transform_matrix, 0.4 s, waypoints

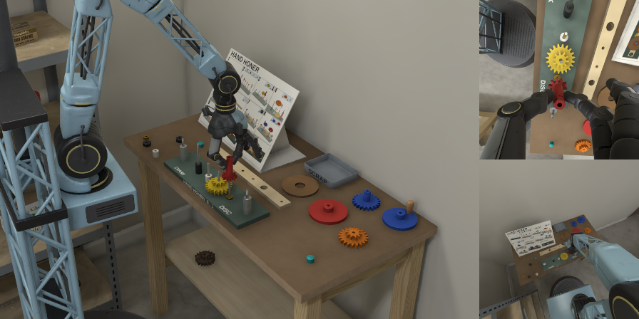R 485 -69 156, 4 1 -100, 97 24 4, 15, tips 0 -21 175, 30 94 176, 0 17 177, -30 95 177. Base. Camera -333 -1745 1321, 39 76 -53, 89 -46 0
matrix: -0.237 0.971 0.041 0.485 0.972 0.237 0.005 -0.069 -0.004 0.041 -0.999 0.156; gripper: 0.015; thumb: 0.000 -0.021 0.175; index: 0.030 0.094 0.176; middle: 0.000 0.017 0.177; ring: -0.030 0.095 0.177
base: 0.000 0.000 0.000

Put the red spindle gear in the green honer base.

matrix: -0.216 0.975 0.055 0.485 0.976 0.215 0.014 -0.069 0.002 0.056 -0.998 0.102; gripper: 0.001; thumb: 0.000 -0.008 0.170; index: 0.030 0.095 0.176; middle: 0.000 -0.002 0.169; ring: -0.030 0.094 0.177
base: 0.000 0.000 -0.001
